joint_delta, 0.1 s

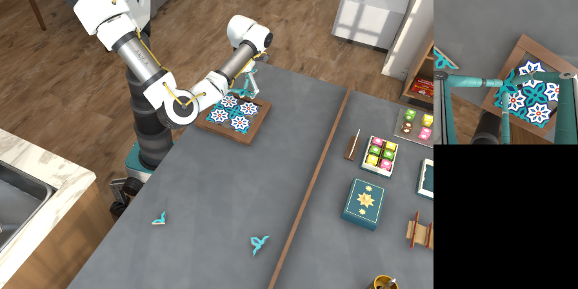R joints 46 23 -66 105 -132 98 -12, 403 29 32, 7 4 -100, -16 -99 -6, 21, tips 0 -13 167, 16 9 167, -16 8 168. Torso joints 479. Base. Camera 598 -956 967, -18 60 -78, 96 29 0

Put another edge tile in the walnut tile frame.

R501502495465524513474485t500502499i494499498m506499497 B500500500
